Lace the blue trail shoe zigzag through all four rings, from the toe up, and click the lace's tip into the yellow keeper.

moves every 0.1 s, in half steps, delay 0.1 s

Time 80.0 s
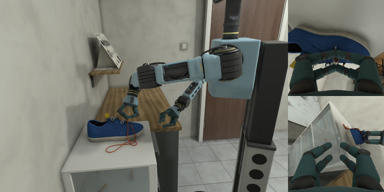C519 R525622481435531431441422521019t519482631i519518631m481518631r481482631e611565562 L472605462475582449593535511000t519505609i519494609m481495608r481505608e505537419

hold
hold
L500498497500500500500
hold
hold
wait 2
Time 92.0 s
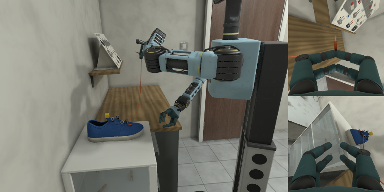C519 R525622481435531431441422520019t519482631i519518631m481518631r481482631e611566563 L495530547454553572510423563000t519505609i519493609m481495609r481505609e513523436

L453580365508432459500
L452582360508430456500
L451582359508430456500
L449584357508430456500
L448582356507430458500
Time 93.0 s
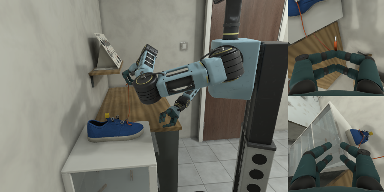C519 R525621481435531431441422520019t519482631i519518631m481518631r481482631e611566563 L475563490445578528422439516000t519505609i519493609m481495609r481505609e504544404

L468550400503458475500
L475548416502466479500
L483556436502474484500
L492570455502484490500
L501582472500490494500
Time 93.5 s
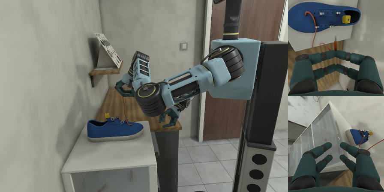C519 R525621481435531431441422520019t519482631i519518631m481518631r481482631e611566563 L469575471452586517412453492000t519505609i519493609m481495609r481505609e506551391

L506586480
L506580486
L507570487
L506554489
L507540490
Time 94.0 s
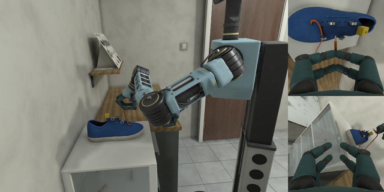C519 R525622481435531431441422520019t519482631i519518631m481518631r481482631e611566563 L470591468453587515412455489000t519505609i519493609m481495609r481505609e509557386

L504524493
L504512496
hold
hold
hold
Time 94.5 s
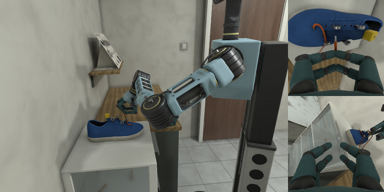C519 R525622481435531431441422520019t519482631i519518631m481518631r481482631e611566563 L470596467453587515412454489000t519505609i519493609m481495609r481505609e511559384

hold
hold
hold
hold
hold
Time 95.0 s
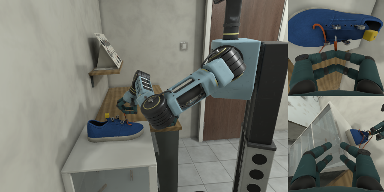C519 R525621481435531431441422520019t519482631i519518631m481518631r481482631e611566563 L470596467453587515412454490000t519505609i519493609m481495609r481505609e511559384

hold
L503498500
hold
hold
hold
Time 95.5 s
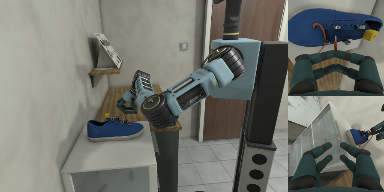C519 R525622481435531431441422520019t519482631i519518631m481518631r481482631e611566563 L470595467453587515412454490000t519505609i519493609m481495609r481505609e511559384

hold
hold
hold
hold
hold
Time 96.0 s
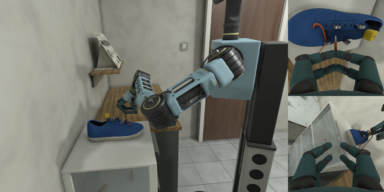C519 R525622481435531431441422520019t519482631i519518631m481518631r481482631e611566563 L470595467453587515412454490000t519505609i519493609m481495609r481505609e511559384

hold
hold
hold
hold
L494508497
L489518494497502500500
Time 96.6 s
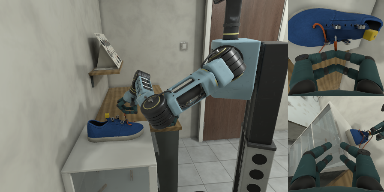C519 R525622481435531431441422520019t519482631i519518631m481518631r481482631e611566563 L470595467453587515412454490000t519505609i519493609m481495609r481505609e511559384

L485526490
L483528488496502501500
L489522486497500500500
L495516483
L500508477
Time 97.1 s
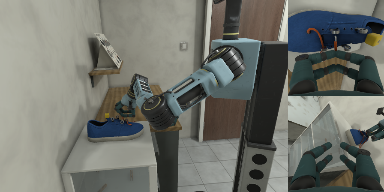C519 R525622481435531431441422520019t519482631i519518631m481518631r481482631e611566563 L467600465453587514412454491000t519505609i519493609m481495609r481505609e511560384

L502504476
L502502473
L503500475
L503500475
L502500479
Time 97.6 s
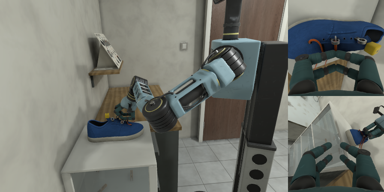C519 R525621481435531431441422520019t519482631i519518631m481518631r481482631e611566563 L467601461454588513411454491000t519505609i519493609m481495609r481505609e512559379

L503500486
hold
hold
hold
hold
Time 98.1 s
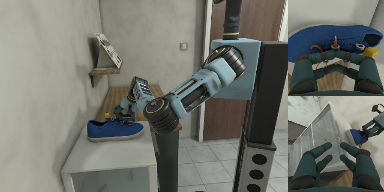C519 R525622481435531431441422520019t519482631i519518631m481518631r481482631e611566563 L467602458454588513411454491000t519505609i519493609m481495609r481505609e513559377

hold
hold
Lt500495497i500508494m500508494r500492494
Lt500499499i500503498m500502498r500498498
Lt500507500i500493500m500493500r500507500
Lt500509500m500492500r500508500
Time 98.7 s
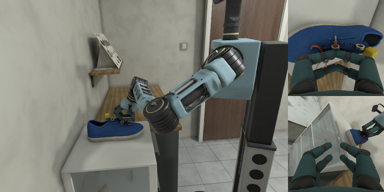C519 R525622481435531431441422520019t519482631i519518631m481518631r481482631e611566563 L467602458454588513411454491000t519505609i519493609m481495609r481506610e513559377

Lt500507500m500493500
hold
hold
hold
L503498497
L506494492507504499500
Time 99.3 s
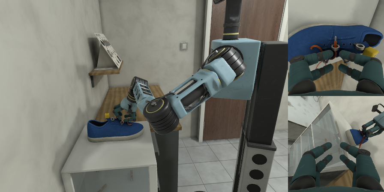C519 R525622481435531431441422520019t519482631i519518631m481518631r481482631e611566563 L467602458454588513411454491011t519514609i519486610m481486609r481514610e513559377

L509490483514508497500
L509492469521514496500
L508498462526516495500
L503506469523514495500
L499510482518510496500
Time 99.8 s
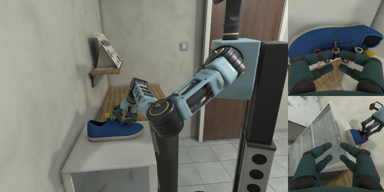C519 R525621481435531431441422520019t519482631i519518631m481518631r481482631e611566563 L468601454456587525410457492011t519514609i519486610m481486609r481514610e516558368

hold
hold
L501500499
hold
hold
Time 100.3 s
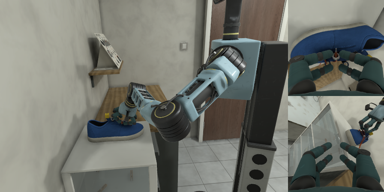C519 R525622481435531431441422520019t519482631i519518631m481518631r481482631e611566563 L468602452459585534409459493011t519514609i519486610m481486609r481514610e519557363

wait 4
L503500500
hold
hold
hold
L500500503493498498500t500495500i500505499m500505499r500494499
L500498506489496500500
L500498506489496500500t500495500i500505500m500505500
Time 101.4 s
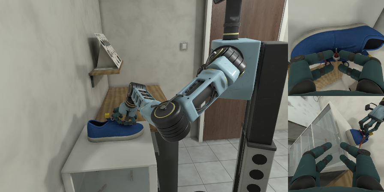C519 R525621481435531431441422520019t519482631i519518631m481518631r481482631e611566563 L468602452459586532409459493007t519511609i519488609m481488609r481511609e518557363

Lt500495500i500505500m500505500r500495500
Lt500495500i500505500m500505500r500496500
Lt500499500i500501500m500501500r500499500
Lt500497498i500505497m500505497r500495497
Lt500494495i500509493m500509493r500491493
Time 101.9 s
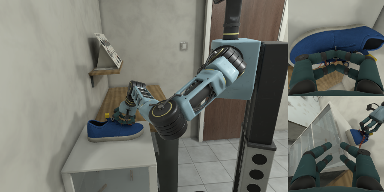C519 R525621481435531431441422520019t519482631i519518631m481518631r481482631e611566563 L468602453459587528409459494000t519506609i519493610m481493609r481507609e517557366

Lt500493494i500512491m500511491r500489491
hold
hold
L503498492504500499500
L503496483508502500500
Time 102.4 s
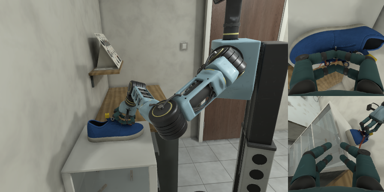C519 R525622481435531431441422520019t519482631i519518631m481518631r481482631e611566563 L468602453459587528409459494000t519506608i519494609m481494608r481505608e517557366

L503496477514502500500
L505496479520504503500
L505498482523504503500
L505498485521504502500
L503498486518504502500
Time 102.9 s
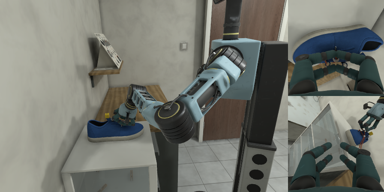C519 R525621481435531431441422520019t519482631i519518631m481518631r481482631e611566563 L468602449459583539409459491000t519506608i519494609m481494608r481505608e521556359

L502500487514504500500
L502500490
hold
hold
L501500499
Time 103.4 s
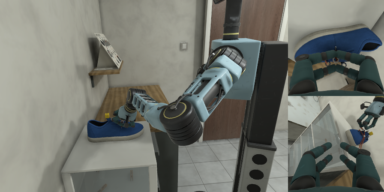C519 R525621481435531431441422520019t519482631i519518631m481518631r481482631e611566563 L469602448460579546409460489000t519506608i519494609m481494608r481505608e524554354

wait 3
L503498497
L504500493
L504500490
L506500489
L506496486
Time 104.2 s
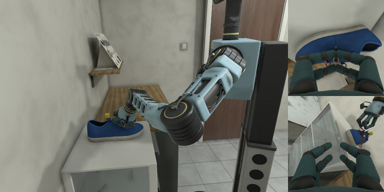C519 R525622481435531431441422520019t519482631i519518631m481518631r481482631e611566563 L469602447460579546409460489000t519506608i519494609m481494608r481505608e524553353

L506496483
L503496477497502497500
L499502470494504494500
L488508456486510488500
L479518443479516484500
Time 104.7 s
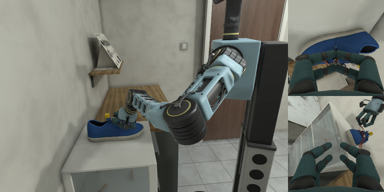C519 R525621481435531431441422520019t519482631i519518631m481518631r481482631e611566563 L469602443461580545409461491000t519506608i519494609m481494608r481505608e526551350

L470524431474522478500
L466530424471524475500
L465534423469524474500
L468538429468524472500
L473546437468526472500
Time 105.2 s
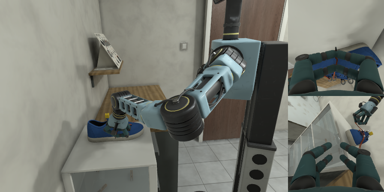C519 R525621481435531431441422520019t519482631i519518631m481518631r481482631e611566563 L463608428480592534404475510000t519506608i519494609m481494608r481505608e523549351

L478552449469524474500
L485554464474522478500
L490550481478516483500
L500544503486510488500
L507534521
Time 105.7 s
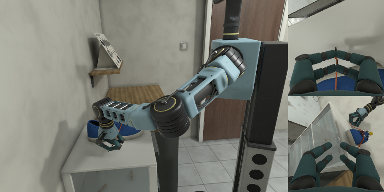C519 R525622481435531431441422520019t519482631i519518631m481518631r481482631e611566563 L459619418502599517404497529000t519505608i519494609m481494608r481505608e517552361

L509526527496502498500
L509516524
L507508516
hold
hold
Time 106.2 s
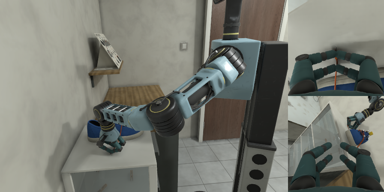C519 R525621481435531431441422520019t519482631i519518631m481518631r481482631e611566563 L460624422505599513405500531000t519505608i519494609m481494608r481505608e515555366

hold
Lt500495497i500508493m500507495r500493495
Lt500499500i500503498m500502499r500498499
Lt500507501i500494500m500493501r500507501
Lt500508501i500492500m500492501r500508501
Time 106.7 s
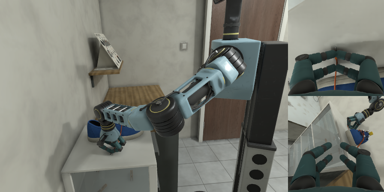C519 R525622481435531431441422520019t519482631i519518631m481518631r481482631e611566563 L460624422504599513405500531000t519506609i519494609m481494609r481506609e515555367

Lt500507500i500493500r500507500
Lt500503500
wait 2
L503498500
L504496507497500503500
L507496513493500504500
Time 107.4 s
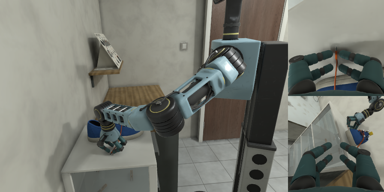C519 R525622481435531431441422520019t519482631i519518631m481518631r481482631e611566563 L460624422504599513405500531011t519514609i519486609m481486610r481514609e515555367

L508496520490500504500
L509498524490500504500
L508500523
L507502516
L505502509
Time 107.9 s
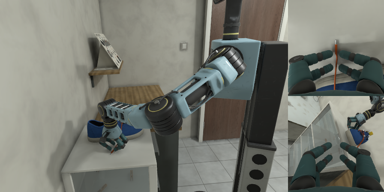C519 R525622481435531431441422520019t519482631i519518631m481518631r481482631e611566563 L461624426502600507405500531011t519514609i519486609m481486610r481514609e514555369

L504500504
hold
hold
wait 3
L501502499500498500500t500495500i500505500m500506499r500495500
L500504500
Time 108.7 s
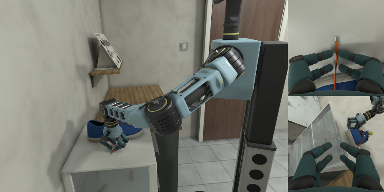C519 R525622481435531431441422520019t519482631i519518631m481518631r481482631e611566563 L462624427502600507405500531011t519513609i519486609m481486610r481513609e514556370

L500504500499498499500t500495500i500505500r500495500
Lt500495500i500505500m500505500r500495500
Lt500495500i500505500m500505500r500495500
Lt500498499i500503498m500502499r500498499
Lt500497498i500505497m500505497r500495497
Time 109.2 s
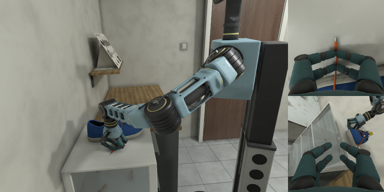C519 R525621481435531431441422520019t519482631i519518631m481518631r481482631e611566563 L461625427502600506405500530000t519506610i519492610m481493610r481507610e514556371

Li500505496
L501500499
Lt500497498i500505497m500505496r500495496
L501498499i500506497m500506496r500494496
Lt500496497i500506496m500506495r500493495
L503498500i500507496m500507495
L503496500t500495497i500507495r500492495
Li500508494m500508494r500492494
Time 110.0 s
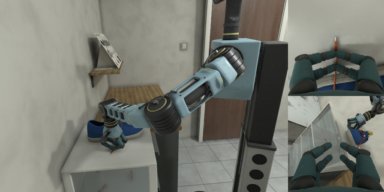C519 R525622481435531431441422520019t519482631i519518631m481518631r481482631e611566563 L461624427502600506405500530000t519506609i519493609m481494609r481506609e514556371

Lt500495496i500509494
Lt500494495i500509493m500509493r500491493
Lm500510492
Li500510492r500490492
Lt500493495i500511492m500511492r500489491
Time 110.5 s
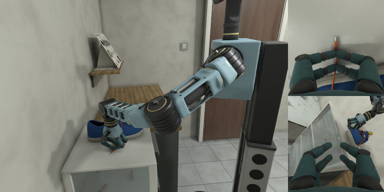C519 R525621481435531431441422520019t519482631i519518631m481518631r481482631e611566563 L461624427502600506405500530000t519506609i519494609m481494609r481506609e514556370

L501494499
L503482497
L506464494500502500500
L510444493500508500500
L516426490499520501500
L521404488499532501500
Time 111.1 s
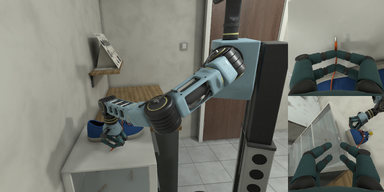C519 R525622481435531431441422520019t519482631i519518631m481518631r481482631e611566563 L462619427502600506405500531000t519506609i519494609m481494609r481506609e514554369

L527382485499544501500
L534358484500556503500
L539344482499564501500
L541332480499568501500
L543328478499570501500
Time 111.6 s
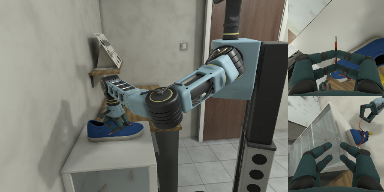C519 R525622481435531431441422520019t519482631i519518631m481518631r481482631e611566563 L467595424502600505420498559000t519506609i519494609m481494609r481506609e514545361

L543326478499570501500e493432487
L544326480499570501500e492416491
Re497500500 L544326480497572500500e495402491
Re499500501 L544324480497572500500e496402498
L544324480497572500500e504388502
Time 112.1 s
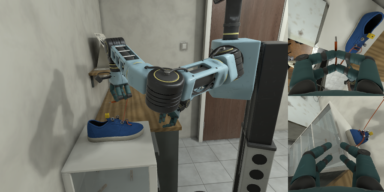C519 R525622481435531431441422520019t519482631i519518631m481518631r481482631e611566563 L476559420502600503458498591000t519506609i519494609m481494609r481506609e513530357

L544326480499570501500e520372498
L544328480499568501500e537356498
L541336480499564501500e554350501
L539348480499560501500e563358508
L534362481500554503500e572372514
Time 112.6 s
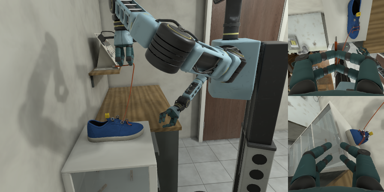C519 R525622481435531431441422520019t519482631i519518631m481518631r481482631e611566563 L484523416501600501508499600000t519506609i519494609m481494609r481506609e518503357

L530380485500546503500e572390520
L526396486500540503500e567406524
L521416488499532501500e560422525
L517440492497528503500e546442522
L509472497496524504500e524470516
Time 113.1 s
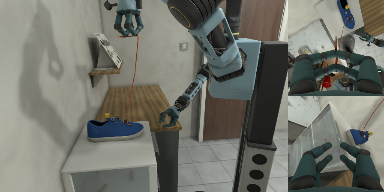C519 R525621481435531431441422520019t519482631i519518631m481518631r481482631e611566563 L490499413501600500541499591000t519506609i519494609m481494609r481506609e532481360

L497508506494522506500e497498506
L487548512490524507500e473522498
L477580519486530508500e461536494
L468610528483536511500e459538495
L463632533480542514500e462534501
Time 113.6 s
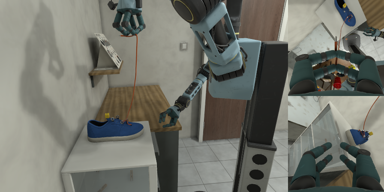C519 R525621481435531431441422520019t519482631i519518631m481518631r481482631e611566563 L488502414496600495556506582000t519506609i519494609m481494609r481506609e532480361

L461648537478548515500e463530508
L458656540476552515500e461528518
L458658540476552515500e458526526
L458650543477550516500e457524536
L461638546478546515500e452526543
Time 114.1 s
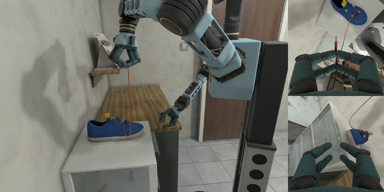C519 R525621481435531431441422520019t519482631i519518631m481518631r481482631e611566563 L479532421483597481579525557000t519506609i519494609m481494609r481506609e524486364

L462626553481544515500i500511491e447534551
L462618561483542514500
L463612566484540512500
L466604563486534511500
L475598555490528510500
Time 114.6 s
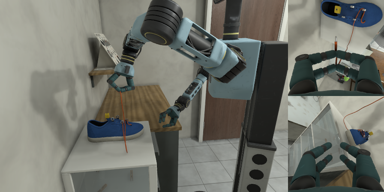C519 R525622481435531431441422520019t519482631i519518631m481518631r481482631e611566563 L470559432467591475589539525000t519506609i519494609m481494609r481506609e513492376

L484598541493518507500
L494596528497512506500
L500592517e473556526
L503584511e474564516
L504574510
